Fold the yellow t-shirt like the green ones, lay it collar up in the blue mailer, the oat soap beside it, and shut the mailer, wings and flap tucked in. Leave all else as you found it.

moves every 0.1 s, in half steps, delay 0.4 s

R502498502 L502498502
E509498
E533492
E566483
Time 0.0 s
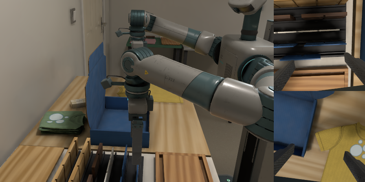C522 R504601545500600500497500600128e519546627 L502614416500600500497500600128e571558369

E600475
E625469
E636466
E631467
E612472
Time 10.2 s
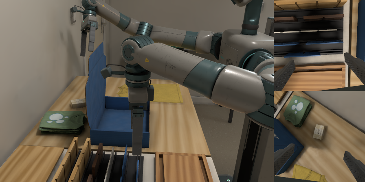C522 R441580574496589455456539581128e516561628 L502605416500600500497500600128e571552369

R502442501e498442492 L502442501e494444502
R502442501e498442492 L502442501e494444502
R502444501e498442494 L502442501e494444502
R504444501e498442494 L502442501e494444502
R505450503e498448494 L502450501e494446502
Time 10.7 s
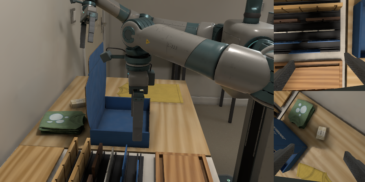C522 R441569574496589455456539581128e515550628 L502594416500600500497500600128e571541369

R503460503e497458497 L502462501e494454502
hold
R502490501
hold
L501494502
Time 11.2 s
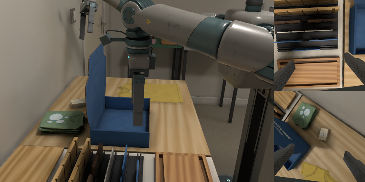C522 R441558574496589455456539581128e516539628 L502583416500600500497500600128e571529369

hold
hold
hold
B498497499
B494489497
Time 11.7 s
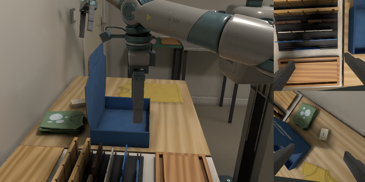C522 R441557574496589455456539581128e516536629 L502581416500600500497500600128e571526369

B488477495
B482466493
B477457491
B474450489
B471445487
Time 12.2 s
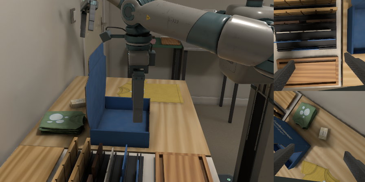C522 R443557577496589455457539581128e517536631 L502582419500600501498499600128e572526371

B469443487
L502500499 B469443487
B471446488
B474450488
B477457490
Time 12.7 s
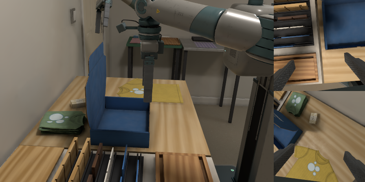C522 R458557612494589455460539583128e533536659 L511581451500600500502500600128e578526397

B482465492
B487476494
B493487496
hold
hold
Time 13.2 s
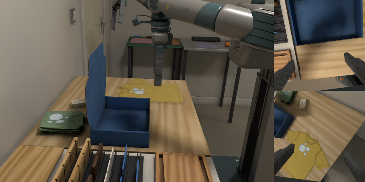C522 R476557646492589455463539584128e553536691 L522581484500600500506500600128e587526427

hold
hold
hold
hold
hold
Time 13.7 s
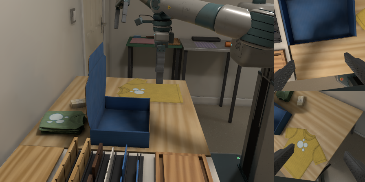C522 R479557651492589455464539585128e558536699 L524581488500600500507500600128e589526435

hold
hold
E508502
E529505
E554509
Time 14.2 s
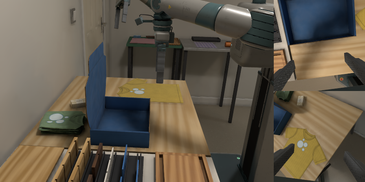C522 R480557652492589455464539585128e559536699 L524581489500600500507500600128e589526435

E568511
E559510
hold
hold
hold
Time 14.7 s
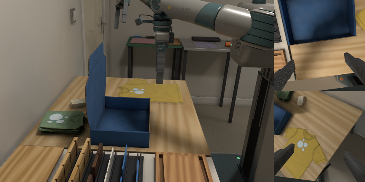C522 R479557652492589455464539585128e558536699 L524581489500600500507500600128e589526435

hold
hold
hold
hold
R510504499500504500500 L507500508500504500500
R518510495502510498493 L509504515500508500493
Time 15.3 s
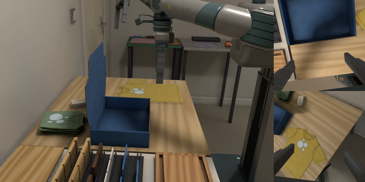C522 R479557652492589455464539585128e558536699 L524581489500600500507500600128e589526435

R533522490502522494500 L516512529500518500500
R547532483503530492494 L521518543500524500494
R559542478503538490500 L525524550500530500500
R563546478503542490495 L528528556500534500495
R565548476503544488500 L530528558500536500500
R567548476503544488494 L530528560500536500494
R567548476503542488500 L530528560500536500500
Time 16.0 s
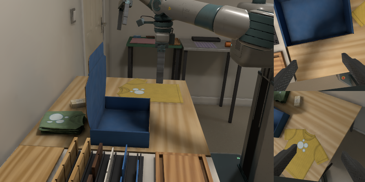C522 R483560650490590458473539588115e561540703 L526583492500600500514500599115e588526435

R567550476503542488494 L530530558500536500494
R566548474503544488500 L528528558502534500500e471504520
R566548474503544488495 L528528558502536500495e471504520
R567548476503544488500 L530528558500536500500e469500522
R569550475503544488494 L530530558500536500494
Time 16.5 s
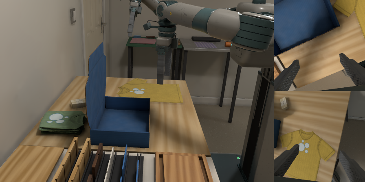C522 R496570645485592465504536593104e567549711 L531589504500600500538500592104e584528438

R567548476503544488500 L530528558500536500500
R567548476505544488494 L530528558500534500494
R567548476505544488500 L530528558502534500500
R569548475505544488495 L530530558500534500495
R568548473503544488500e500504498 L530530558502536500500
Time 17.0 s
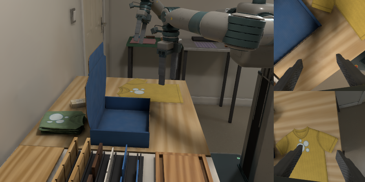C522 R509580640482595473536532588087e571554715 L537595516500600500560500580087e578528442

R569548475503544488494e500498500 L528528558500536500494
R569548475503544488500e496500494 L528528558500536500500
R569548475503544488494e493508490 L530528558500536500494
R568548473503544488500e489500487 L530530558502536500500
R569548475503544488495e489498487 L530530558502536500495
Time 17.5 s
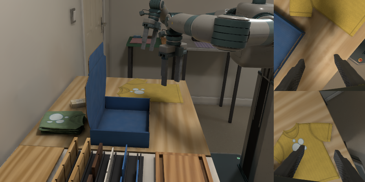C522 R522590635483597482563525573076e572558715 L542601527500600500578500563076e571530448

R570548473505544488500 L530530558500536500500
R570548473505544488494 L528528558500536500494
R570548473503542488500e482502475 L530528558500536500500
R569548475503544488494e485500481 L528528558502534500494
R571546475503544488500 L530528558502534500500
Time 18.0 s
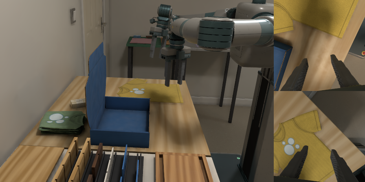C522 R535600630486598489585517550059e570558714 L548608539500600500591500541059e562533456

R570546473503544488495 L530530558500534500495
R568546473505542488500 L528528556500534500500
R565544476505540488500e482522467 L526526552500534500500
R553534480503532490500e486514473 L523522543500528500500
R539524485502524494500 L518516531500520500500
